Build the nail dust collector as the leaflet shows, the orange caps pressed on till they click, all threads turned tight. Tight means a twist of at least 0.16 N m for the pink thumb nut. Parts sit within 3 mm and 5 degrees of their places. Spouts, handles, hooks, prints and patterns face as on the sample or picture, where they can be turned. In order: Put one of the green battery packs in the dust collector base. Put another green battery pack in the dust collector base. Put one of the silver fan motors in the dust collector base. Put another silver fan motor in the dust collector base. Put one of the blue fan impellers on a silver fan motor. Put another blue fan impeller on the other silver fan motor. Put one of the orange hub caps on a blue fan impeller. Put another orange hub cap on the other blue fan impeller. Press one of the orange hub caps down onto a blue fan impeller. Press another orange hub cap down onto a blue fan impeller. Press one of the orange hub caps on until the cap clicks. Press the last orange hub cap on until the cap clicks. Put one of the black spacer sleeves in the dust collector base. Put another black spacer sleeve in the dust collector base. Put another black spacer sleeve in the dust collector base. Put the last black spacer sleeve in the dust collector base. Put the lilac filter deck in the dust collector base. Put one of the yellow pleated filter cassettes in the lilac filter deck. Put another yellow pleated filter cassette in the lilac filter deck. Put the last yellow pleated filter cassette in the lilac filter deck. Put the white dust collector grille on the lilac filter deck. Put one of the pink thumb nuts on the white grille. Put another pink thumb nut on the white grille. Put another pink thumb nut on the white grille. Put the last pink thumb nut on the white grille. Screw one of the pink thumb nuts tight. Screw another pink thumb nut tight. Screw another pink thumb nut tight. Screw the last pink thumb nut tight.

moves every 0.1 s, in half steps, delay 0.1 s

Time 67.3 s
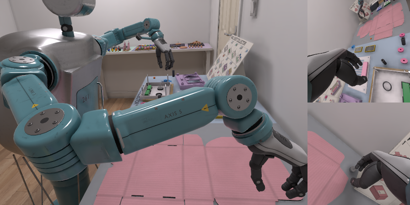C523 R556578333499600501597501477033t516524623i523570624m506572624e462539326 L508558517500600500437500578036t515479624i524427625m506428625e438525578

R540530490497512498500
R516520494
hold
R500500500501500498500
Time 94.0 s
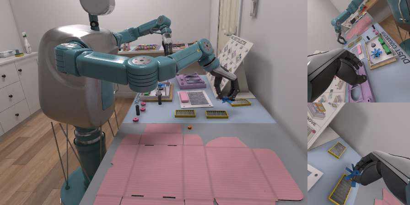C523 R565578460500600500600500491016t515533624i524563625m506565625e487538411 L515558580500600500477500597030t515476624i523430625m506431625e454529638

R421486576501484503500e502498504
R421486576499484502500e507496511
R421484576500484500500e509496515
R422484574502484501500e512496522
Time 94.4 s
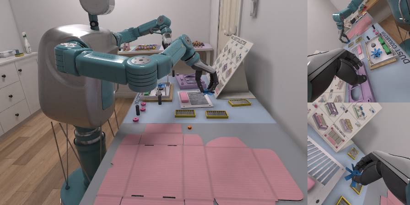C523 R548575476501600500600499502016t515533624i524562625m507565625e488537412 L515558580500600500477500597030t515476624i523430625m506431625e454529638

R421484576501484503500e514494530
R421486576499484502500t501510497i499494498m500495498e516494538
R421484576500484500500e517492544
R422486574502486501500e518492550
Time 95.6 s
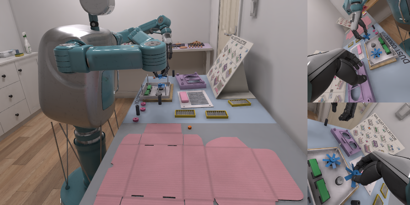C523 R500570521500600500593500536016t515532624i524562625m507564625e496531442 L515558580500600500477500597030t515476624i523430625m506431625e454529638

R500556500
R501534498502498501500
R500516500
hold
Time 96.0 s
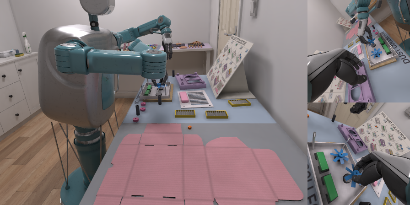C523 R499581522500600500592500540016t515532624i524562625m506564625e496538441 L515558580500600500477500597030t515476624i523430625m506431625e454529638

hold
hold
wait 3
R497502498504500498500
R495504497507500497500
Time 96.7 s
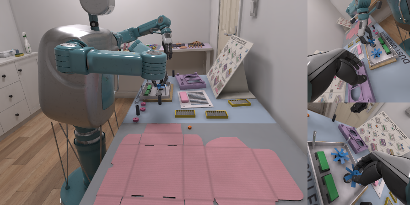C523 R499582522500600501592499540016t515532624i524562625m506564625e496538441 L515558580500600500477500597030t515476624i523430625m506431625e454529638

R496508495
R498508499
R500510500
R502508501
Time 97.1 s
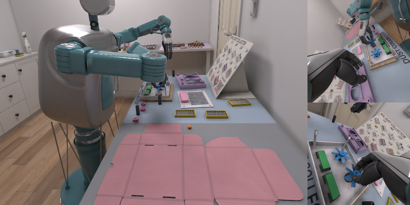C523 R498583522501600503592497540016t515532624i524562625m506564625e495540439 L515558580500600500477500597030t515476624i523430625m506431625e454529638

hold
R500504500t501512496
Rt501514496i499493498m500494498
Rt502515496
Ri498493498
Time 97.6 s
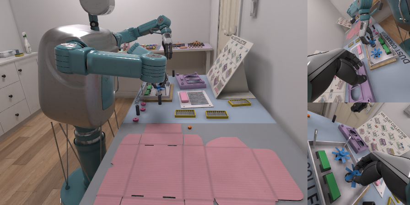C523 R498584522501600504592497540016t515532624i524562625m506564625e495540439 L515558580500600500477500597030t515476624i523430625m506431625e454529638

R501508498m500493498
R501516498t502515495
R500524500500500500500
R500530500
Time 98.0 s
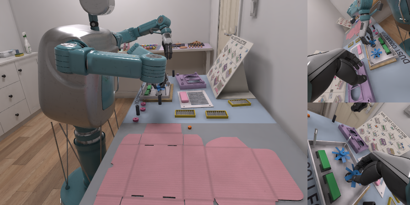C523 R498585522502600504592497540016t515532624i523562625m506564625e495541439 L515558580500600500477500597030t515476624i523430625m506431625e454529638

R501532498e498510499
R501532498
R501526498
hold
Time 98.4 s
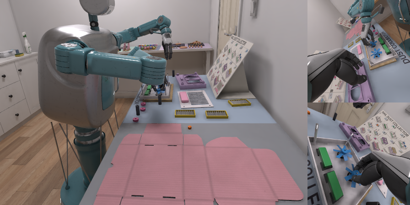C523 R498589522502600504592497540015t515532624i523562625m506564625e495543439 L515558580500600500477500597030t515476624i523430625m506431625e454529638

hold
R501510498
R501504498t501512497i499495499m500495499
R501502498t500504499i500498500m500498500
R500500500t500499500i500501500m500501500
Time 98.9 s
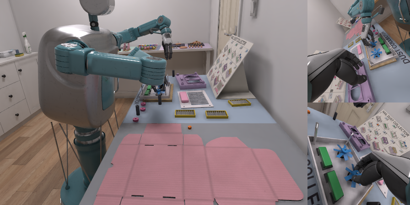C523 R498589522502600504592497540016t515532624i523562625m506564625e495543439 L515558580500600500477500597030t515476624i523430625m506431625e454529638

Rt500499500
Rt500498500i500502500m500502500
Rt500498500i500502500m500503500
Rt500494500i500505500m500505500
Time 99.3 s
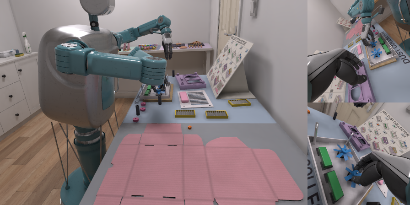C523 R498589522502600504592497540020t515530624i524564626m506566625e495543439 L515558580500600500477500597030t515476624i523430625m506431625e454529638

Rt500494500
Rm500501500
R500492500t501499500 L497506505t500499500
R500468500i500501500 L483522523500502500500t500495499i500502500m500502499
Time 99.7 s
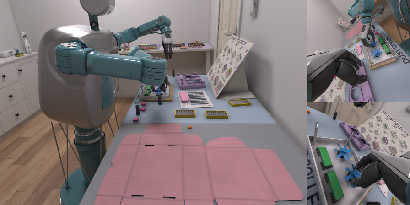C523 R498589522501600504592497540030t514524624i524568625m507569625e495543439 L515558580500600500477500597030t515476624i523430625m506431625e454529638

R500442496 L467538541500506500500t500499500i500499500m500501500
R502420485e503452488 L455554557500508500500t500495499i500502500m500503500
R506418464e500448467 L447564566500510500500t500501500i501500500m500499500e424474508
R512444432 L443570571500512500500i500501500m500499500
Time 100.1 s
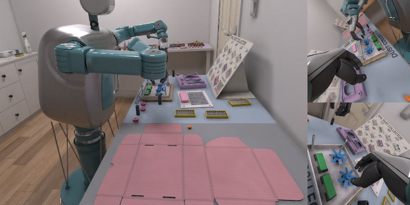C523 R499576520502600504592497540030t515524624i524569625m506569625e495537438 L508567590500600500481500598025t515472624i524431625m506433625e443525640

R518472407497500501500 L443568571500512500500m500499500
R522484395 L447566568502510501500
R520486394 L453560560500510500500
R518488393e445494389 L467552541
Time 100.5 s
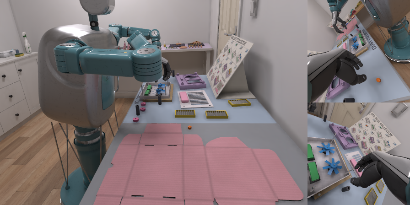C523 R503569500502600503591497540030t515524624i524569625m506569625e491532419 L496582604500600500489500599027t515474624i524432625m506432625e430520640

R517490395499500502500e435492393 L483540523502504501500
R514488393 L495522508
R509488392
R504486393
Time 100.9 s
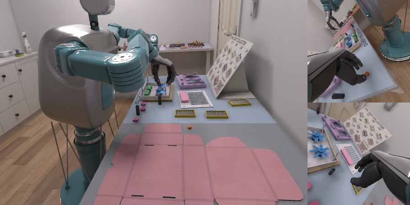C523 R506566477501600503591498540030t515524624i524569625m506569625e478532396 L493589609500600500492500600027t515474624i524432625m506432625e427520640

R499486393497500501500
R495486392
R490488392
R485488393
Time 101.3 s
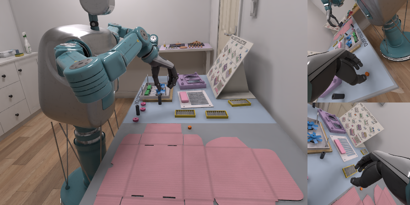C523 R505563455501600502591498541030t515524624i524569625m506569625e457531379 L493588609500600500492500600027t515474624i524432625m506432625e428520640

R482486394499500502500
R477486395
R475486397497500501500
R475486401
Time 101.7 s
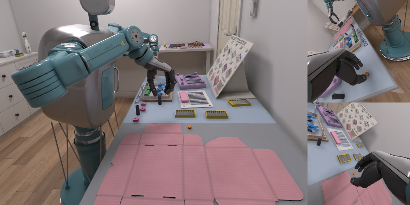C523 R501561432501600502591499541030t515524624i524569625m506569625e432529371 L493588609500600500492500600027t515474624i524432625m506432625e428520640

R478488412
R484492433499500502500
R490494456
R495498478
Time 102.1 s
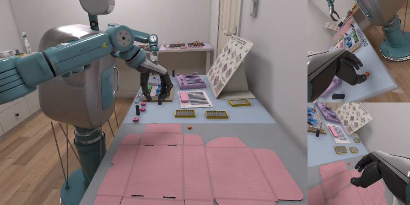C523 R497558416500600501591499541030t515524624i524569625m506569625e414526370 L492588609500600500492500600027t515474624i524432625m506432625e428520640

hold
hold
L500518500
L499534502
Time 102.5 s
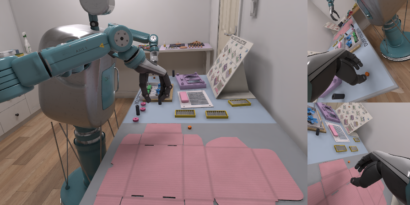C523 R496558414500600500591500541030t515524624i524569625m506569625e412526371 L493589609500600500492500600027t515474624i524432625m506432625e428520640

L499538502
L500532500t500499500i500502500m500502500
L500520500t500496500i500504500m500504500
L502508501i500504500m500504500
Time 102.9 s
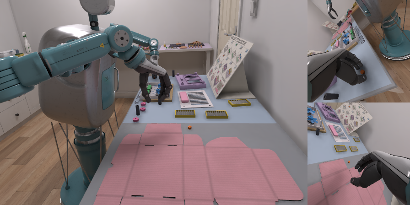C523 R496558414500600500591500541030t515524624i524569625m506569625e412526371 L492596609500600500492500600025t515473624i524433625m506433625e430521640

Li500505500m500504500
Lt500497500i500505500m500504500
Li500505500m500504500
Lt500497500i500505500m500504500
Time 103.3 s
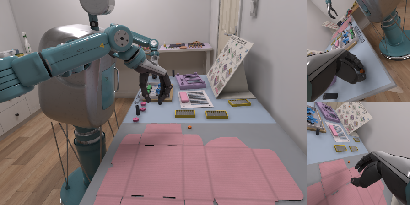C523 R496558414500600500591500541030t515524624i524569625m506569625e412526371 L493596609500600500492500600016t515469624i524439625m506438625e430521641

Lt500497500i500505500m500504500
Lt500497500i500505500m500504500
Lt500497500i500506499m500504500
L500488500t500501500i500501499m500505500
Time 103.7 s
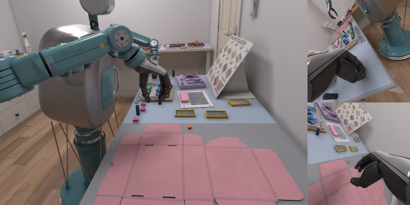C523 R496558414500600500591500541030t515524624i524569625m506569625e412526371 L493596609500600500492500600009t515467624i524443626m506443625e430521640

L499464502m500505500
L501444487500502500500t500496499i499502499m500500499
L503438462500506500500t501490498i499505500m500500499
L510450433500508500500t500493499i500503500m500499500
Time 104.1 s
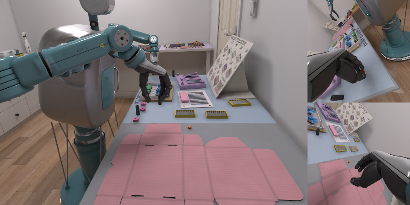C523 R496558414500600500591500541030t515524624i524569625m506569625e412526371 L493588607500600500493500600008t515468624i524445625m506445625e428520640

L514472411500508500500i499504499m500501499
L515490398498508499500m500503498
L514494393498508499500t501494498
L514494393499508502500m500502499
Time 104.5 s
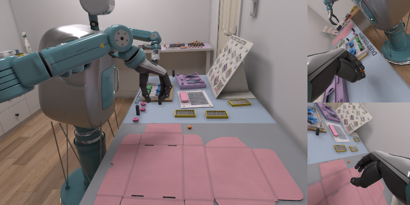C523 R496558414500600500591500541030t515524624i524569625m506569625e412526371 L496583588500600500499500600006t515467625i524445626m507445625e434522641

L514494395499508502500
L514494395498508499500
L514492395498508499500
L513492397498508499500
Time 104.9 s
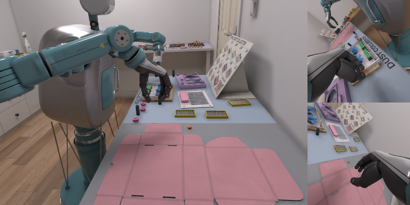C523 R496558414500600500591500541030t515524624i524569625m506569625e412526371 L499581565500600500505500600006t515466624i524445626m507445625e450530639

L513494404500508500500e593534462
L510502424500508500500
L507514452
L503518476498502499500
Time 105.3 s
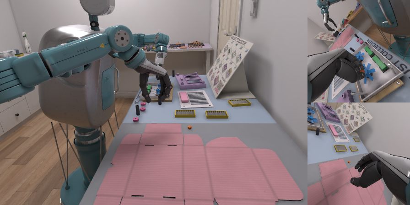C523 R496558414500600500591500541030t515524624i524569625m506569625e412526370 L501581547500600501511499599006t515466624i524445626m507445625e469538632

hold
hold
R500500500
hold
hold
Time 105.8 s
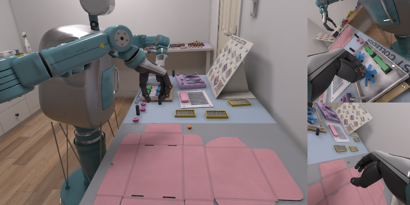C523 R496558414500600500591500541030t515524624i524569625m506569625e412526371 L502583545500600500511500599006t515466624i524445626m507445625e472539630

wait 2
L500506500
L500512500
L500516500499500502500
L500514500
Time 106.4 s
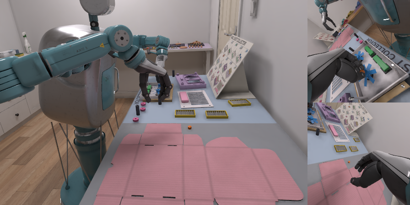C523 R496558414500600500591500541030t515524624i524569625m506569625e412526371 L501584545500600500511500599006t515466624i524445626m507445625e471540630

L500508500t502494499i499505498m500501500
hold
L500502500
hold
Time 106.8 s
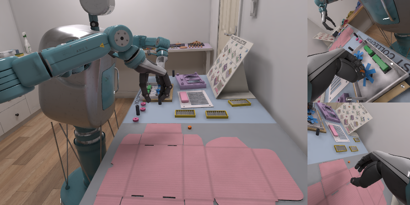C523 R496558414500600500591500541030t515524624i524569625m506569625e412526371 L501586545500600500511500599006t515467625i524446625m507444625e471540630

Lt502493498
Lt501497499i500502499
L500500500t500501500i500501500m500501500
L500498500i500499500m500499500
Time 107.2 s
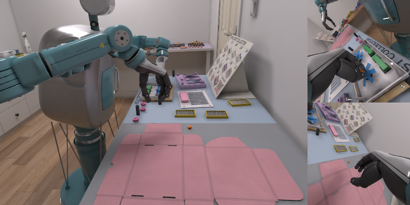C523 R496558414500600500591500541030t515524624i524569625m506569625e412526371 L501586545500600500511500599007t515467624i524445625m507444625e471540630

Lt500502500i499498500m500498500
Lt500502500i500498500m500497500
Lt500503500i500497500m500496500
Lt500505500i500491500m500492500
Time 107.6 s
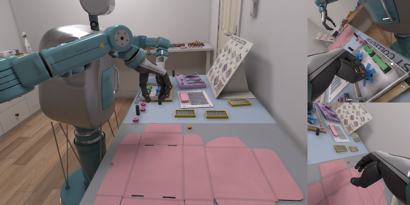C523 R496558414500600500591500541030t515524624i524569625m506569625e412526370 L501586545500600500511500599012t515469625i524443626m507442625e471540630

Lt500502500
hold
hold
R519518512500498500500t500503500i500498500 L505478515500496500500
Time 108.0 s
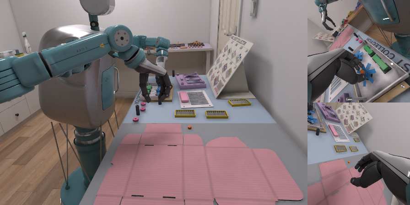C523 R496558414500600500591500541030t515524624i524569625m506569625e412526371 L501586545500600500511500599022t515472625i524435626m507435625e471540630

R541538526500494500500t500508498i500496499m500497499 L512456534500490500500
R561554539500490500500t500503500i500498500m500499500 L523444557500484500500
R571562545498486499500t500498500i500501500e589520502 L532442577500478500500
R576568548498486499500 L535438586500476500500
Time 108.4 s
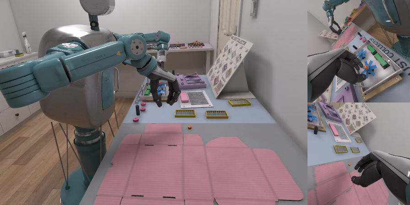C523 R506567420500600501589500545023t515529624i524567625m506567625e422528370 L505577554500600500502500600022t515472625i524434626m507434625e467536633

R576568548498486499500i500501500 L534438588500474500500
R574568547500486500500 L534440585502476501500
R569564544501486498500 L532444580502478501500
R549554531 L526456564500482500500
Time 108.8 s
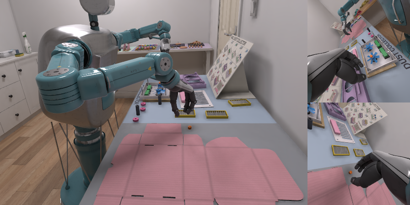C523 R521581430499600500584501555027t515526624i524568625m506568625e441534373 L512564572500600500485500599022t515472625i524434626m507434625e456530638

R526542514499496497500 L517470544501486498500
R510524504 L508486521
R502510501500500500500
hold
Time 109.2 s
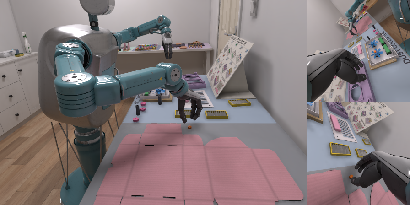C523 R527589433500600500582500557027t515526624i524568625m506568625e449538376 L515558580500600500476500597022t515472625i524434626m507434625e453528638

hold
R500498500 L500500500
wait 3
R502518497
R506534494
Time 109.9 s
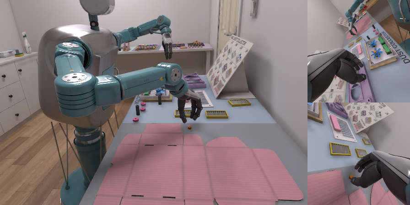C523 R527588433500600500582500557027t515526624i524568625m506568625e449539376 L515558580500600500477500597022t515472625i524434626m507434625e453528638

R505538496
R501532498t500502500i500498500m500498500
R500520500t500504500i500495500m500496500
Rm500496500
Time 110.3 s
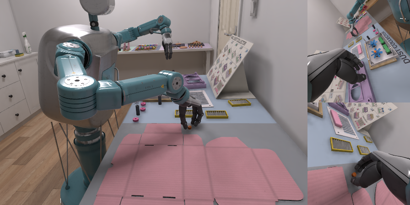C523 R527595432500600500582500557026t515526624i524568625m506567625e449541377 L515558580500600500477500597022t515472625i524434626m507434625e453528638

R500502500t500504500i500495500m500496500
Rt500504500i500495500m500496500
Ri500495500m500496500
Rt500504500i500495500m500496500
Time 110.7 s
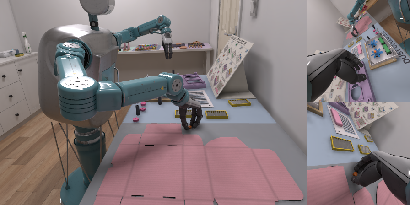C523 R527596432500600500582500557016t515530624i524562625m506562625e449541377 L515558580500600500477500597022t515472625i524434626m507434625e453528638

Rt500504500i500495500m500496500
Rt500504500i500494500m500496500
Rt500499500i500499499m500495500
R498490499i500500499m500495500
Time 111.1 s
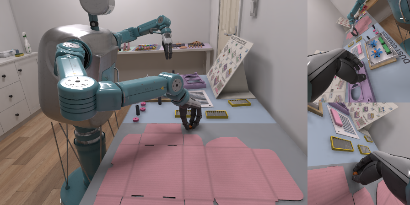C523 R528596432500600500582500557008t515534624i524557626m506557625e449541377 L515558580500600500477500597022t515472625i524434626m507434625e453528638

R498464499t500504499i499496499m500500499
R497440512500498500500t500510498i499494499m500500499
R489432536t500507498i499495499m500501499
R482440562500498500500t501506499m500499500e522478507
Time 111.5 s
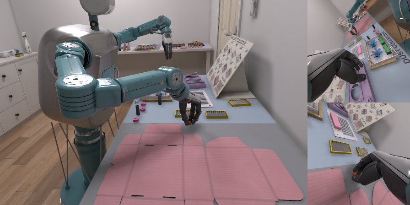C523 R527589433500600500582500557007t515534624i524556626m507556625e449539376 L515558580500600500477500597022t515472625i524434626m507434625e453528638

R474460583500498500500m500498499
R469476597t501506499
R469482601500498500500t501507498i499495499
R469480601t501508497i499495498m499498499
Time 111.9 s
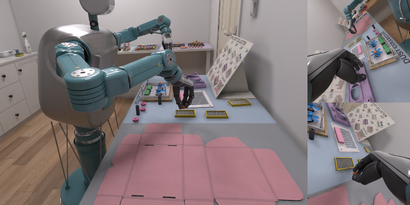C523 R522580449500600500581500558007t515534625i524556626m507556625e456537379 L515558580500600500477500597022t515472625i524434626m507434625e453528638

R470480599502498501500i499494498
R470480599502498501500m500497499e566494549
R467482600500498500500t502508498
R467480600500496500500
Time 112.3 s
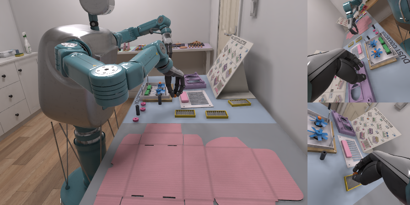C523 R515576470500600500580500559005t515535624i525555626m506556625e469537388 L515558580500600500477500597022t515472625i524434626m507434625e453528638

R469480601
R469480601
R469482601500498500500
R470482599e552480597
